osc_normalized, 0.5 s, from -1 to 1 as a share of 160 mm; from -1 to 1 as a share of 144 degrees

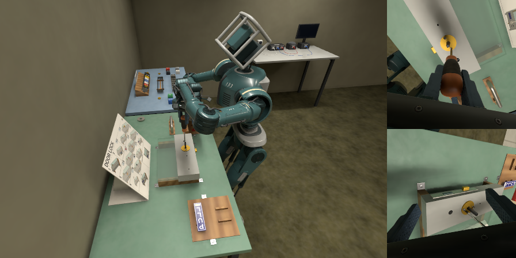R 276 -10 172, 0 53 -85, -31 81 51, 110. L 367 99 266, 1 0 -100, 75 -67 0, 28. Base. Camera 429 1019 887, -10 -80 -59, -99 13 -1

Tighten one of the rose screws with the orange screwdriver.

[0.000, 0.000, 0.000, 0.000, 0.000, 0.000, -1.00, -0.011, 0.005, 0.001, -0.005, 0.000, 0.438, 1.00, 0.000, 0.000, 0.000]
